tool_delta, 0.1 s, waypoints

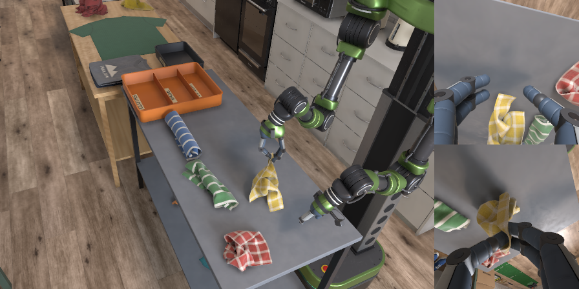R 254 889 965, 11 96 -25, 99 -14 -9, 0, tips 0 -3 141, 12 4 143, -12 6 144. L 374 973 757, -13 95 27, -85 3 -53, 46, tips 0 32 146, 12 -31 147, -12 -31 146. Base. Camera 1083, 4 65 76, 100 -5 0

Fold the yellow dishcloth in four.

R514526451497492467500t500518488i500485492m500483491 L494475509501483502500i500500500m500500500 B500500500
